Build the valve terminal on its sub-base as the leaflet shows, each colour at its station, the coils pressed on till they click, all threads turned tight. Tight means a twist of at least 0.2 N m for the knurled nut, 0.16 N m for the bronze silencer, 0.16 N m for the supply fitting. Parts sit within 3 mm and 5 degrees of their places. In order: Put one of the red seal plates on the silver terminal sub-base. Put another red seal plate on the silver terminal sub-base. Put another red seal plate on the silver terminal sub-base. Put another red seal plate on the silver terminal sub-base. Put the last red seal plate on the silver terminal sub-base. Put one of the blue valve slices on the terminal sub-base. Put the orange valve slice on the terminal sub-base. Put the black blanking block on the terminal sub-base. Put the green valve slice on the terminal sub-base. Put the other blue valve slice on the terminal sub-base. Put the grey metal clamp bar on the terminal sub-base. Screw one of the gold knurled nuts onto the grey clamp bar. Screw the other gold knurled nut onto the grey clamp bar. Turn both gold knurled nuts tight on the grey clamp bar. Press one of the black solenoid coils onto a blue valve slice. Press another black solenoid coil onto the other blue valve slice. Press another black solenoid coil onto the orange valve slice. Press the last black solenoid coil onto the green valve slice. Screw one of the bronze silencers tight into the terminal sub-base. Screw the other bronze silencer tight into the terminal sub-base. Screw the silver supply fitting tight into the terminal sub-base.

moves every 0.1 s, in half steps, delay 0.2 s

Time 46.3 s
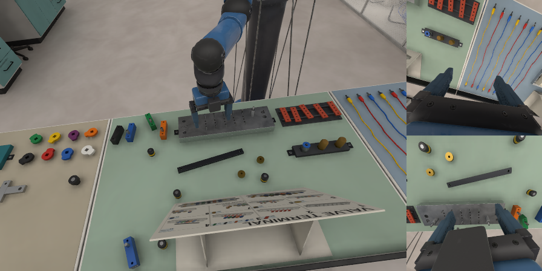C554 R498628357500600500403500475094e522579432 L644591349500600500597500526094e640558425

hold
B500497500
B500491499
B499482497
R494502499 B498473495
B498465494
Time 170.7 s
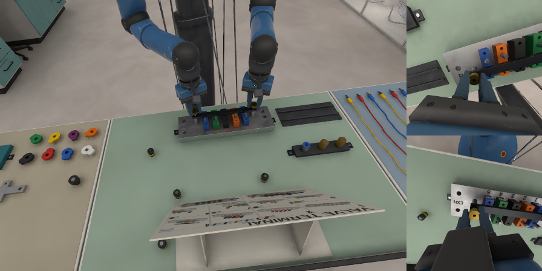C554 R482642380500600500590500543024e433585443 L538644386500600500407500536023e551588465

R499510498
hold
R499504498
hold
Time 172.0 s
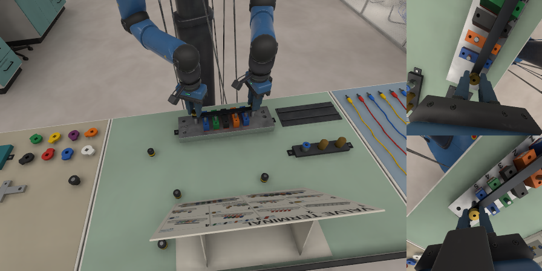C554 R482644381500600500587500450024e433585443 L537644386500600500477500597023e551588465

R499502498500612500500 L500502497500610500500
R499502498500612500500 L500502497500612500500
R499502498500612500500 L502502496500612500500
R499502498500610500500 L502502496500612500500
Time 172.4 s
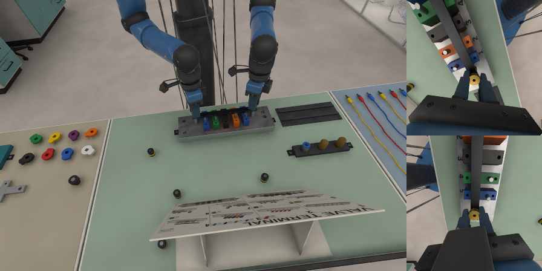C554 R482644380500600500521500402024e433585443 L537644386500600500557500582023e551588465

R499502498500610500500 L502502496500612500500
R499502498500610500500 L499502496500612500500
R500502500500610500500 L499502496498612501500
R500502500500610500500 L499502496498612501500
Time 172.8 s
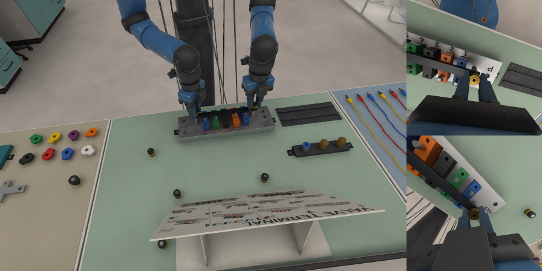C554 R482644380500600500441500419024e433585443 L538644386500600501599500512023e550588465

R500502500500610500500 L499502496498612501500
R500502500500610500500 L499502496498612501500
R500502500500610500500 L499502496498612501500
R500502500500610500500 L498502497498612501500
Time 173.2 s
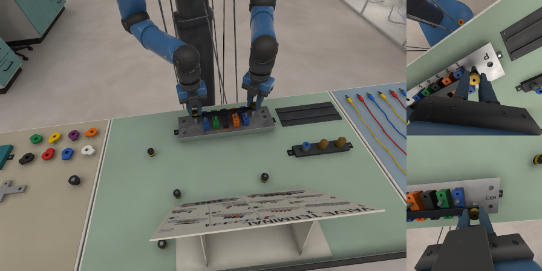C554 R482644380500600500400500490024e433585443 L538645386500600501575500434023e551588465

R500502500500610500500 L498502497498610501500
R500502500500610500500 L498502497500612500500
R500500500500610500500 L498502497500612500500
R500498500500610500500 L498500497498612501500
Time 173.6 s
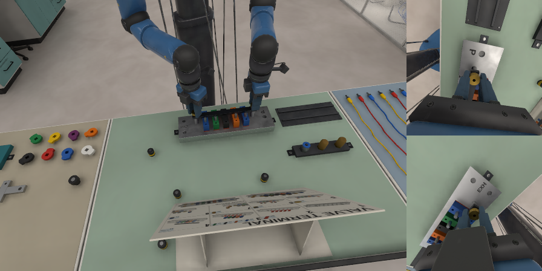C554 R482644380500600500426500568024e433585443 L538645386500600500501500400023e551588465

R500496500500610500500 L499498498500612503500
R500494500500610500500 L499496498501612502500
R500494500500610500500 L499494498500610500500
R500494500500604500500 L499494498498602501500
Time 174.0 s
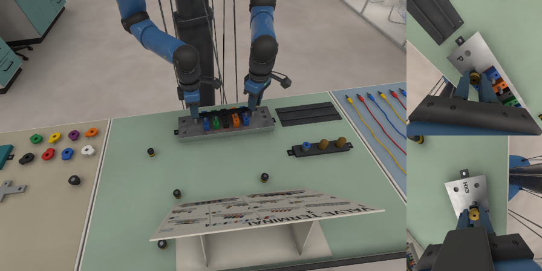C554 R482645380500600500501500600024e433585443 L538645386500600500426500433023e550589465

R500494500500564500500 L499494498498564501500
hold
L500494500
R499494498500500500500
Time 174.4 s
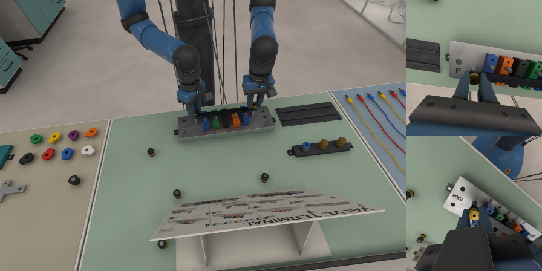C554 R482645381500600500565500576024e432585443 L538645386500600501400500496023e550589465

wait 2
R500496500 L500498500
R500500500500500500510 L500502500500500500510
R500500500500500500507 L500502500500500500507
hold
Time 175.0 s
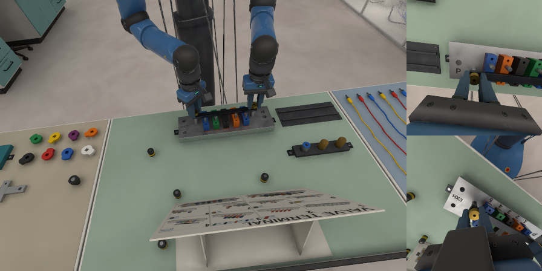C554 R482645381500600500565500576024e433585443 L538645386500600500400500497023e550588465

hold
R499502498
hold
R500500500500492500500 L498500501500492500500
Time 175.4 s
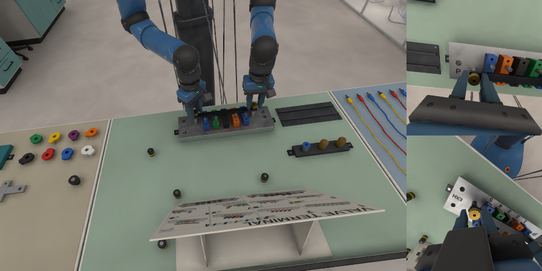C554 R482645380500600500566500576031e433585443 L538645386500600500400500497030e550588464

R501500502500450500500 L498500501500452500500
R500500503500406500500 L501500502500406500500
R500498500500386500500 L501498502500386500500
R500498500500382500500 L500498500500382500500
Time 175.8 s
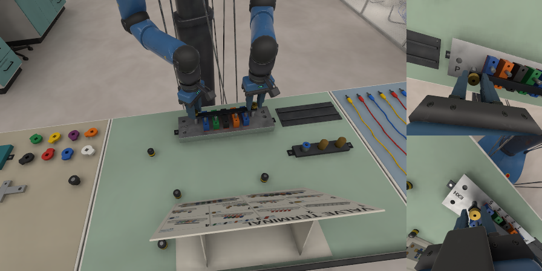C554 R482645380500600500544500590031e433585443 L538645386500600500404500472030e550588464

R500500500500382500500 L500500500500382500500
R500500500500384500500 L500500500502384499500
R500500500500382500500 L500500500502382499500
R500500500500382500500 L500500500500382500500
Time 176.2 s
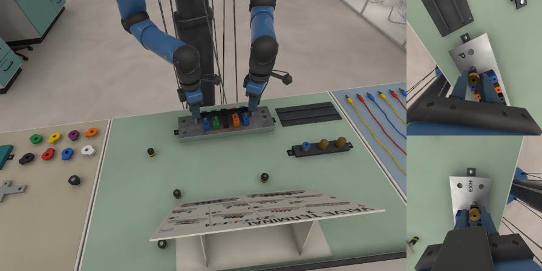C554 R482645380500600500457500590031e433585443 L538645386500600500462500407030e551588465

R500500500500384500500 L500500500500382500500
R500500500500382500500 L500498500500382500500
R500498500500382500500 L500498500500384500500
R498498501501382502500 L500500500500382500500
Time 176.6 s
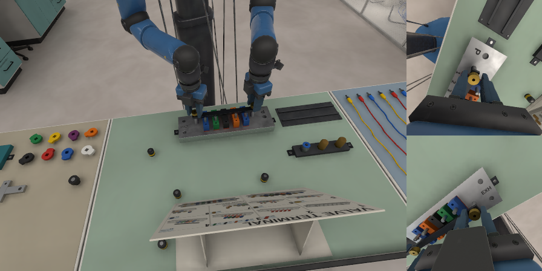C554 R482645380500600500403500524031e433585443 L538645386500600500549500413030e550588465

R498500501501382502500 L500500500500382500500
R500500500500382500500 L500500500500382500500
R502500499500384500500 L500500500500382500500
R500500500500384500500 L498500501500382500500
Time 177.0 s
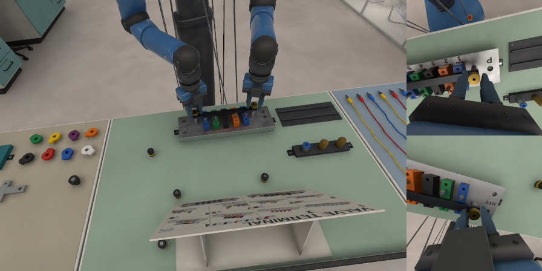C554 R482645380500600500421500438031e433585443 L538645386500600500599500484030e551588465

R500500500500382500500 L498498501500384500500
R500498500500382500500 L500498500500384500500
R500498500500382500500 L500500500500382500500
R500500500500382500500 L500500500500382500500
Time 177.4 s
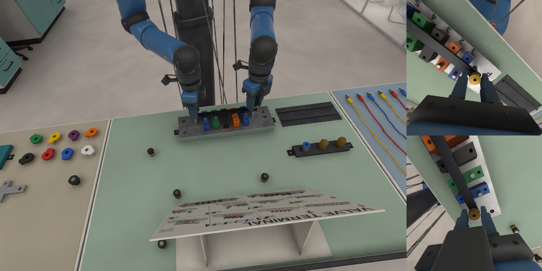C554 R482645380500600500499500400031e433585443 L538645386500600500575500567030e551588465

R500500500500384500500 L500500500500384500500
R500500500500382500500 L500500500500382500500
R500500500500382500500 L500500500500382500500
R500500500500384500500 L500498500500382500500
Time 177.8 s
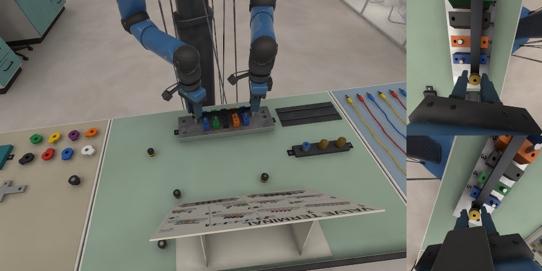C554 R482645380500600500577500437031e433585443 L538645386500600500494500600030e550588464

R500498500500382500500 L500498500500382500500
R500498500500388500482 L500500500500390500482
R500500500500424500500 L500500500500424500500
R500500500500464500500 L500500500499464498500
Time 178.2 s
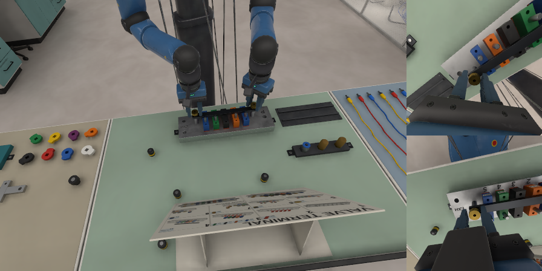C554 R482645380500600500598500520031e433585443 L538645386500600501419499558030e550588464

R500500500500488500500 L500500500499488498500
hold
R500500500500500500500 L500500500500500500500
hold
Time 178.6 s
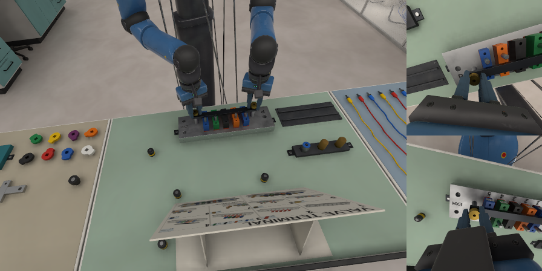C554 R482645380500600500589500545024e433585443 L538645386500600500406500535024e550588465

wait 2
R500500500500550500500 L500500500500550500500
R498500501500600500500 L500500500500600500500
R500500500500616500500 L500500500500616500500
R500500500500616500500 L502500499500616500500
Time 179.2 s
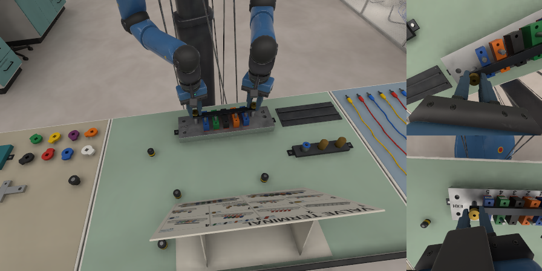C554 R482645380500600500598500521024e433585443 L538645386500600500419500558024e550588465

R500500500500616500500 L502500499500616500500
R500500500500618500500 L502500499500618500500
R500500500500618500500 L503500498500618500500
R500500500500618500500 L503500498500618500500
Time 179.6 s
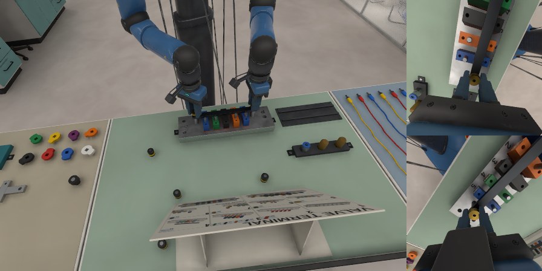C554 R482645380500600500578500437024e433585443 L537645386500600500494500600024e551588465

R500500500500618500500 L502500496500618500500
R500500500500618500500 L502500496500618500500
R500500500500618500500 L502500496500618500500
R500500500500618500500 L502500496500616500500
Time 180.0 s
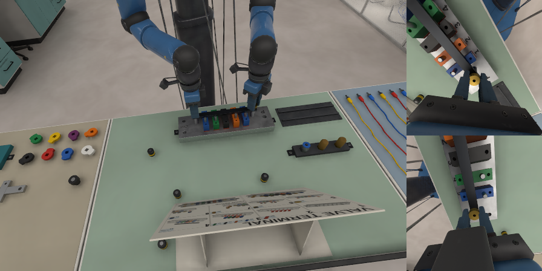C554 R482645380500600500499500400024e433585443 L537645386500600500574500567024e551588465

R500500500500618500500 L501500494500616500500
R500500500500618500500 L501500494498618501500
R499500498500618500500 L499500496498618501500
R499500498500618500500 L499500496498618501500
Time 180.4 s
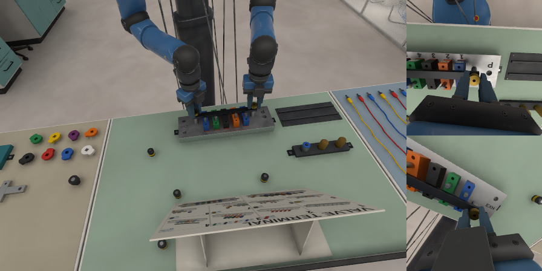C554 R482645381500600500421500438024e433585443 L538645386500600501599500484024e551588465

R499500498500618500500 L499500496498618501500
R499500498500618500500 L499500496500618500500
R499500498500618500500 L498500497500618500500
R499500498500618500500 L498500497498618501500
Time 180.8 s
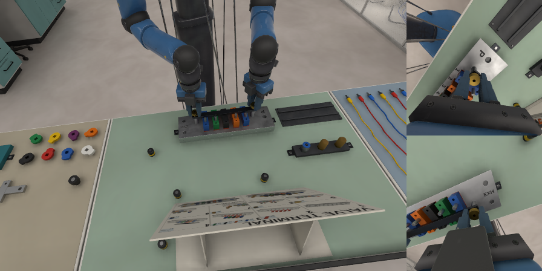C554 R482645381500600500403500523024e433585443 L538645386500600500550500413024e551588465

R499500498500618500500 L498500497500618500500
R499500498500616500500 L498500497500618500500
R499500498500618500500 L496500498500618500500
R499500498500618500500 L497500500500618500500
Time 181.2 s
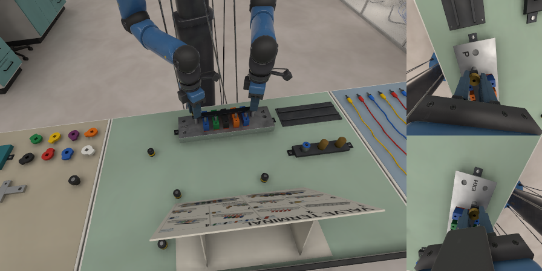C554 R482645381500600500457500590024e433585443 L538645386500600500463500407024e551588465

R499500498500618500500 L497500500501618502500
R499500498500610500510 L497500500501610502510
R497500500500576500507 L497500500500576500507
R497500500500538500500 L500500500500538500500
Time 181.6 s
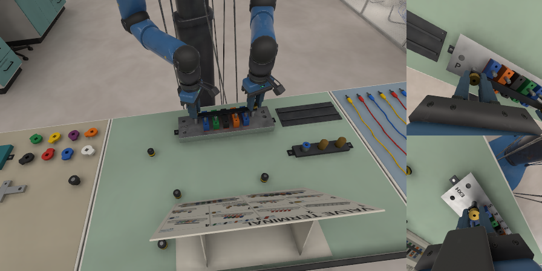C554 R482645380500600500543500590024e433585443 L538645386500600500404500471024e550588465

R500500500500514500500
L500500500500502500500
hold
hold
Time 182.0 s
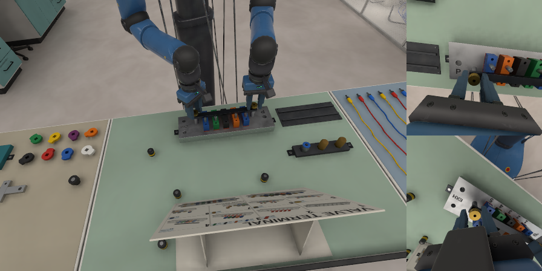C554 R482645380500600500566500575031e433585443 L538645386500600500400500497031e550588465

hold
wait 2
R500500500500450500500 L500498500500450500500
R500498500500400500500 L500498500500400500500
R500498500500384500500 L500498500500384500500
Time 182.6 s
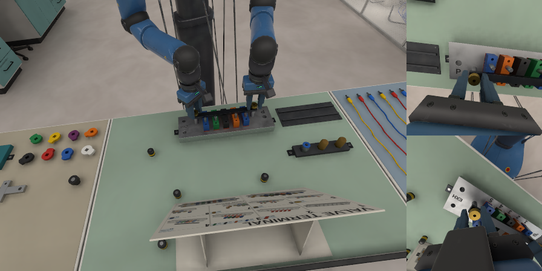C554 R482645380500600500562500579031e433585443 L538645386500600500400500492031e550588465

R500500500500382500500 L500498500500384500500
R500500500500382500500 L500500500500382500500
R500500500500384500500 L500500500500382500500
R500500500501382502500 L500500500500382500500
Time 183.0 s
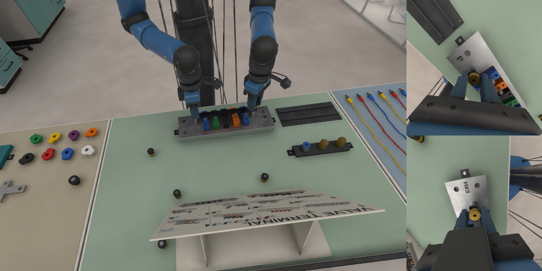C554 R482645380500600500479500598031e433585443 L538645386500600500442500418031e550588465

R498500501501382502500 L500500500500382500500
R500498500500382500500 L500500500500382500500
R500500500500382500500 L498500501500384500500
R500500500500382500500 L498498501500382500500
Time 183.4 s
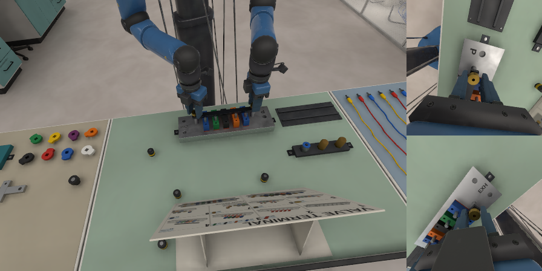C554 R482645380500600500410500545031e433585443 L538645386500600500528500404031e550588465

R500500500500382500500 L500498500500382500500
R500500500500382500500 L500500500500382500500
R500500500501382502500 L500500500500382500500
R500498500501384502500 L500500500500384500500
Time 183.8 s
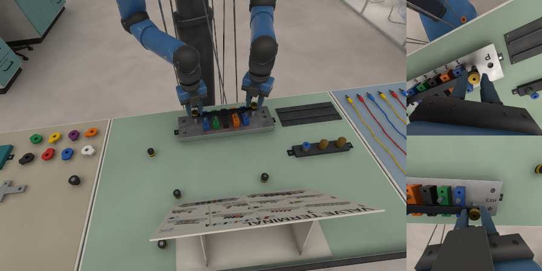C554 R482645380500600500410500457031e433585443 L538645386500600500593500462031e551588465

R500498500500384500500 L500500500500384500500
R500500500500382500500 L500500500500382500500
R500500500500382500500 L500500500500382500500
R500500500500382500500 L500500500500382500500
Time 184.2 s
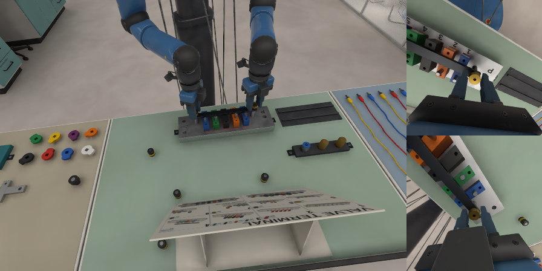C554 R482645380500600500476500403031e433585443 L538645386500600500588500548031e551588465

R500500500500382500500 L500498500500382500500
R500500500500382500500 L500498500500382500500
R500500500500384500500 L500500500500382500500
R500498500500384500500 L500500500500382500500
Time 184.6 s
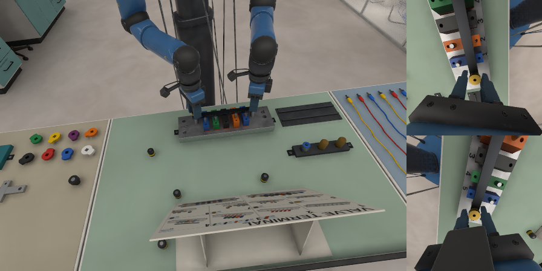C554 R482645380500600500561500421031e433585443 L538645386500600500517500599031e550588464

R500498500500382500500 L500500500498382501500
R500500500500382500500 L500500500500384500500
R500500500500388500482 L500500500500390500482
R500500500500424500500 L500498500500424500500
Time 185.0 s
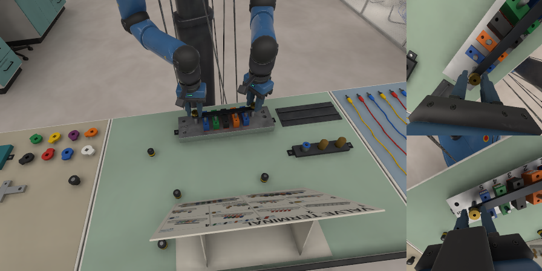C554 R482645380500600500600500498031e433585443 L538645386500600500433500574031e550588465

R500500500500464500500 L500498500500462500500
R500500500500486500500 L500500500
hold
hold
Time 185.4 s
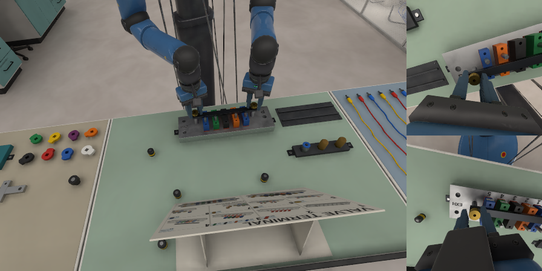C554 R482645380500600500589500545025e433585443 L538645386499600500406499535024e550588465

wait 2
R498500501500550500500 L500500500499550498500
R498500501500600500500 L500500500499598498500
R498500501500618500500 L501500502500616500500
R500500500500618500500 L502500499500618500500
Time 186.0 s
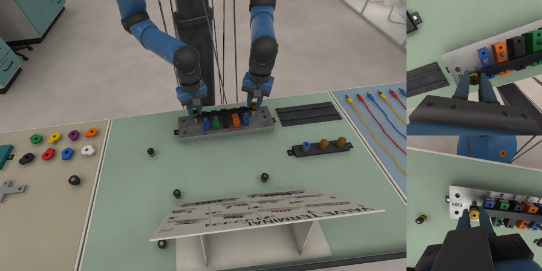C554 R482645380500600500595500532024e433585443 L538645386500600500413500549023e550588465

R500500500500618500500 L502500499500618500500
R500500500500618500500 L502500499500618500500
R500500500500618500500 L503500498500618500500
R500500500500618500500 L503500498500618500500
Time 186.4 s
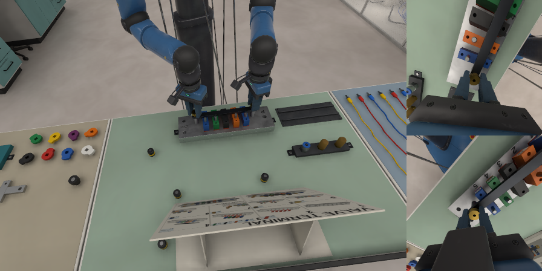C554 R482645380500600500584500446024e433585443 L537645386500600500483500598023e550588465

R500500500500618500500 L502500496500618500500
R500500500500616500500 L502500496498618501500
R500500500500618500500 L502500496498618501500
R500500500500618500500 L501500494498618501500
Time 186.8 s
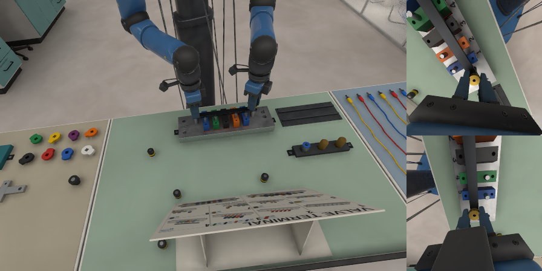C554 R482645380500600500510500401024e433585443 L537645386500600501566500575023e550588465

R502500499500618500500 L501500494498618501500
R502500499500618500500 L501500494498618501500
R500500497500618500500 L501500494498618501500
R500500497500618500500 L498500494498618501500
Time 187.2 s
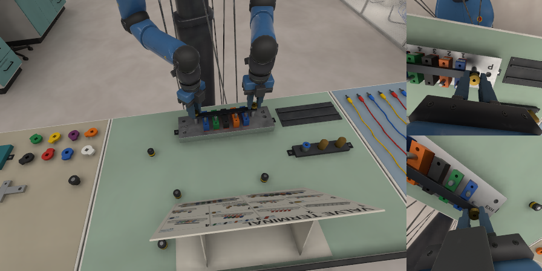C554 R482645381500600500429500430024e433585443 L538645387500600501600500496023e551588465

R500500497500618500500 L498500494498618501500
R499500498500618500500 L498500494498618501500
R499500498500618500500 L497500495498620501500
R499500498500616500500 L498500497498618501500
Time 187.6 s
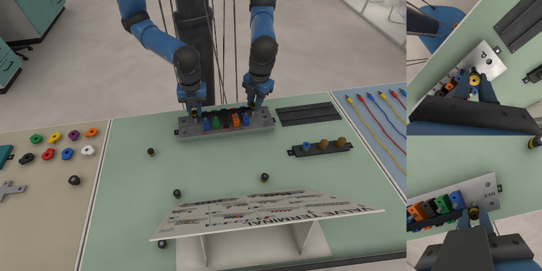C554 R482645381500600500401500512024e433585443 L538645386500600501559500419023e551588465

R499500498500618500500 L498500497500618503500
R499500498500618500500 L496500498501618502500
R499500498500618500500 L496500498500618500500
R499500498500618500500 L497500500500618500500
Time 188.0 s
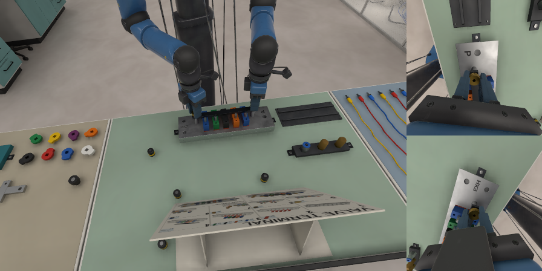C554 R482645381500600500447500585024e433585443 L538645386500600500473500404023e551588465

R499500498500618500500 L497500500500618500500
R497500500500610500510 L497500500500610500510
R497500500500576500507 L498500501500576500507
R497500500500538500500 L500500500500538500500
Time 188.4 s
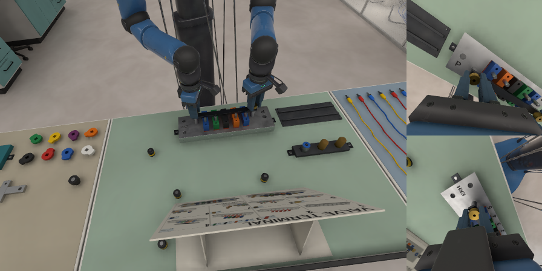C554 R482645380500600500534500594024e433585443 L538645386500600500408500461023e550588465

L500500500500514500500
R498500501500502500500
hold
L500500500
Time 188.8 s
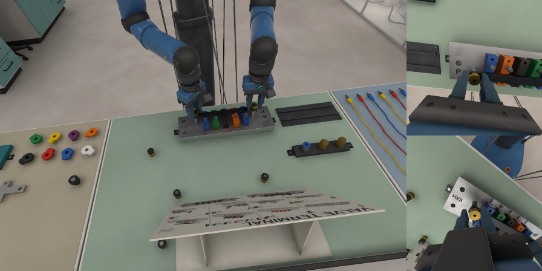C554 R482645380500600500566500575031e433585443 L538645386500600500400500497030e550588465

hold
hold
hold
R500498500500450500500 L500500500500450500500
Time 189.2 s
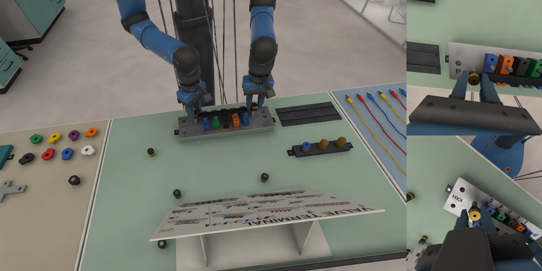C554 R482645380500600500566500575031e433585443 L538645386500600500400500497030e550588465

R500498500500400500500 L500500500500400500500
R500500500500384500500 L500498500500384500500
R500500500500384500500 L500498500500384500500
R500500500500382500500 L500500500500382500500
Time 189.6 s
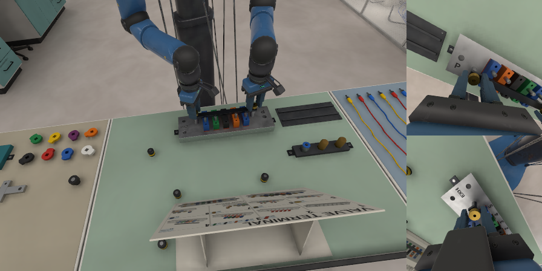C554 R482645380500600500523500597031e433585443 L538645386500600500413500451030e550588465

R500498500500382500500 L500500500500382500500
R500500500500382500500 L500500500500382500500
R500500500500382500500 L498500501500382500500
R500500500500384500500 L498500501500384500500
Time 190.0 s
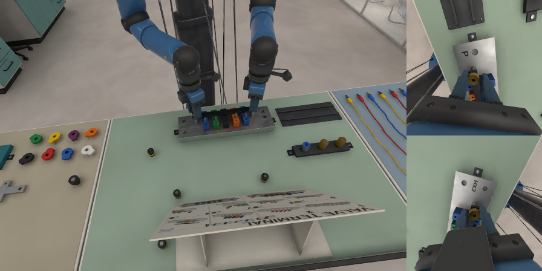C554 R482645380500600500438500579031e433585443 L538645386500600500484500401030e550588465

R500500500500384500500 L500498500500384500500
R500500500500382500500 L500498500500382500500
R500498500501382502500 L500500500500382500500
R500498500501382502500 L500500500500382500500
